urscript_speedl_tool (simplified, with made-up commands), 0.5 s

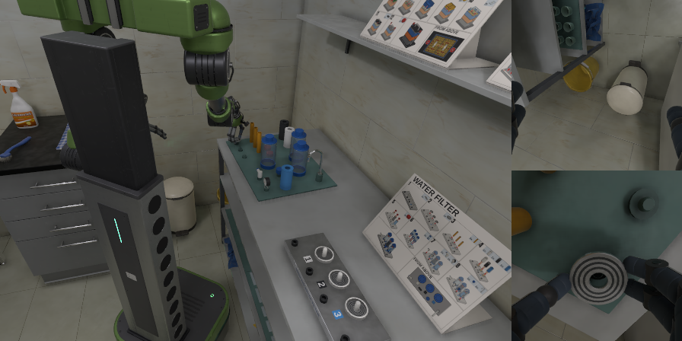R -78 841 1562, 0 100 0, -53 0 -85, 45, tips 0 -31 145, 12 32 146, -12 31 146. L -474 727 1300, 32 90 30, -92 37 -15, 126, tips 0 75 145, 12 -74 147, -12 -74 147. Base. Camera 883, 2 56 83, 100 -4 0

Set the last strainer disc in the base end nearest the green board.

right: speedl(in_tool([0.141, 0.095, -0.161, -0.01, 0.00, 0.35]), a=5)
right: rq_move(194)
right: set_thumb([0.000, 0.000, 0.000])
right: set_index([0.000, 0.000, 0.000])
right: set_middle([0.000, 0.000, 0.000])
left: speedl(in_tool([0.001, 0.000, 0.000, 0.00, 0.00, 0.00]), a=5)
left: rq_move(0)
left: set_thumb([0.000, 0.000, 0.000])
left: set_index([0.000, 0.000, 0.000])
left: set_middle([0.000, 0.000, 0.000])
set_base([0.000, 0.000, 0.000])
